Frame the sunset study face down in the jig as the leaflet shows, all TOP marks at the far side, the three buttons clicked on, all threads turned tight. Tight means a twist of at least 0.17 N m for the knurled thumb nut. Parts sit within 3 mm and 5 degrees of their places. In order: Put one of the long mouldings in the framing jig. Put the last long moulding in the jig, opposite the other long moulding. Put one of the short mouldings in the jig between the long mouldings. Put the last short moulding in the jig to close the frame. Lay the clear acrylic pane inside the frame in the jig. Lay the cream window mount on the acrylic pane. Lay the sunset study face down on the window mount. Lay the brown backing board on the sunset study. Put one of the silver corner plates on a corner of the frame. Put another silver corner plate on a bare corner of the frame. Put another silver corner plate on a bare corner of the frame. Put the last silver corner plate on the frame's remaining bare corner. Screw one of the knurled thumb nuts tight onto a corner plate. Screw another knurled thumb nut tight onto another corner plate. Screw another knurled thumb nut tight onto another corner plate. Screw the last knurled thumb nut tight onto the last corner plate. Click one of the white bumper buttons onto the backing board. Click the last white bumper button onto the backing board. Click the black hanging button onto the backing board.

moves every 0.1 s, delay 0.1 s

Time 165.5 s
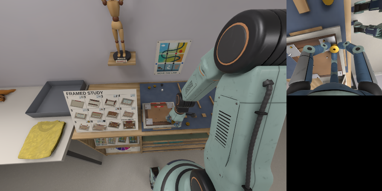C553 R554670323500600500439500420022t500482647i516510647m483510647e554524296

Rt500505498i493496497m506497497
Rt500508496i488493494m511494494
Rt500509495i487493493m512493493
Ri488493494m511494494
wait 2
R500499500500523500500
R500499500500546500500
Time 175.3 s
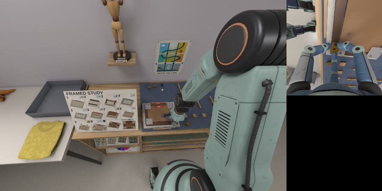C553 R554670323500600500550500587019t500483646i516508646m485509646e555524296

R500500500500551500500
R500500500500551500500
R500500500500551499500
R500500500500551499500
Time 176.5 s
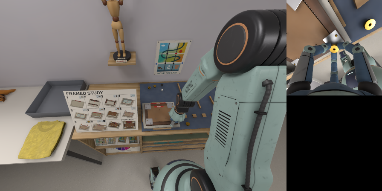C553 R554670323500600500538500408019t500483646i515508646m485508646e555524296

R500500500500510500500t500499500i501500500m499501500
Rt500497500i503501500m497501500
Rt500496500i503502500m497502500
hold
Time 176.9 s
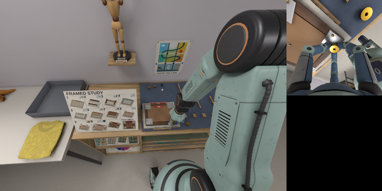C553 R554670323500600500522500402024t500480646i518509646m483510646e555525296

Rm498501500
Rt500499500i501501500m498501500
Rt500499500i501501500
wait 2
R500500500500477500500
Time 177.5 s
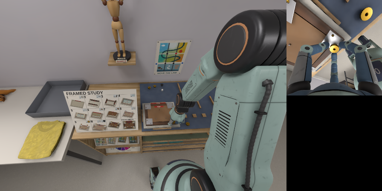C553 R554670324500600500522500403030t500477646i520511646m480512646e555525296

R500500500500454500500
R500500500500446500500
R500500500500445500500t500499500
R500500500500445500500
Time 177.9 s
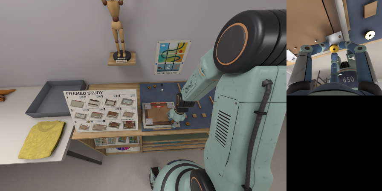C553 R554670323500600500577500436030t500477646i520511646m480512646e554525296

R500500500500446501500
R500500500500446501500
R501500500500445500500
R500500500500445500500
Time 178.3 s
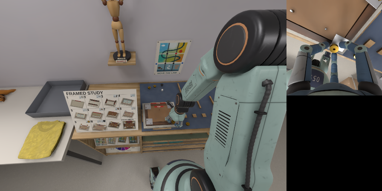C553 R554670323500600500599500514031t500476646i520511646m480512646e554525296

R500500500500445501500
R500500500500445501500
R500500500500445500500
R500500500500446500500
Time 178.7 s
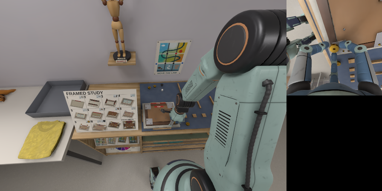C553 R554670323500600500556500583031t500476646i520511646m480512646e555525296

R500500500500445500500
R500500500500444500500
R500500500500445501500
R500500500500445501500
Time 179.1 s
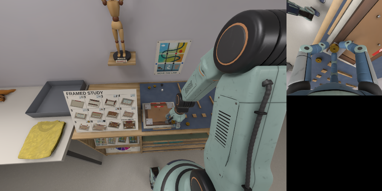C553 R554670323500600500476500597031t500476646i520511646m480512646e554524296

R500500500500446500500
R500500500500445500500
R500500500500445500500
R500500500500445500500
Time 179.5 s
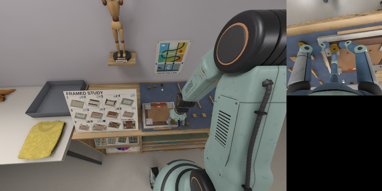C553 R554670323500600500412500548031t500476646i520511646m480512646e555524296

R500500500500445500500
R500500500500446500500
R500500500500445500500
R500500500500445500500
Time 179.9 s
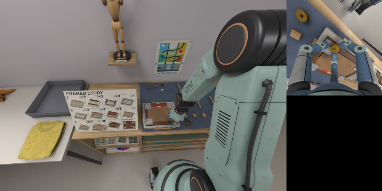C553 R554670323500600500406500467031t500476646i520511646m480512646e555525296

R500500500500449500500t500505501i497498501m504498501
R500500500500469500500t500510501
R500500500500489500500t500504500i496498500m504498500
Rt500505500i495498500m505497500
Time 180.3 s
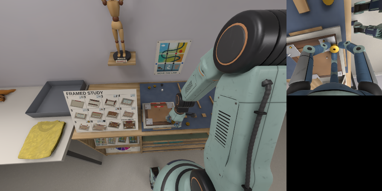C553 R554670323500600500440500420024t500481647i518510647m482510647e554525296

Rt500503499i498499499m503499499
Rt500509497i493496497m508495496
Rt500513494i487492493m514492492
Rt500515493i484490491m517490490
Ri484491491
Rt500514493
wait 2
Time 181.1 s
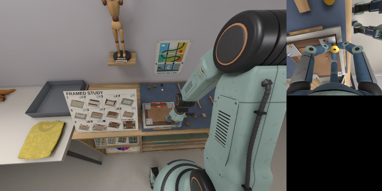C553 R554670324500600500441500420019t500483647i516508646m484509647e554525296

R500499499500523500500
R500499499500546500500
R500500500500554500500
R499500500500555500500i483494491m516489491
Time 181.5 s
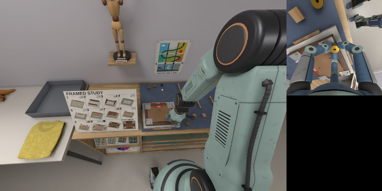C553 R554670323500600500417500444019t500484647i517507646m485510647e554524296

R499499500500555500500
R500499500500555500500
R500500500500554500500
R500500500500555500500
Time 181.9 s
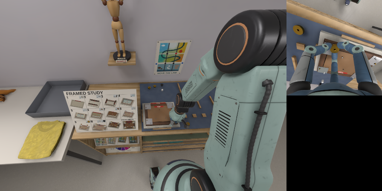C553 R554670323500600500406500534019t500484646i516508646m484510647e555525296

R500499500500555500500
R500499500500555500500
R500500500500554500500
R500500500500554500500i482494491m516488490
